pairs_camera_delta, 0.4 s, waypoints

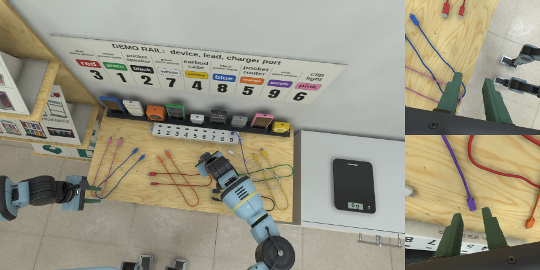R 9 106 1095, -24 -6 97, -83 53 -18, 28. L -384 218 944, 41 26 87, 2 95 -30, 30. Base. Camera 1123, 0 -30 -95

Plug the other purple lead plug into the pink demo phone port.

R: position x=-6 y=+3 z=+36 rotation rx=+0.0 ry=+0.5 rz=-0.1 | L: position x=+0 y=+0 z=+0 | base forward=+0 left=+0 turn_left=+0.0
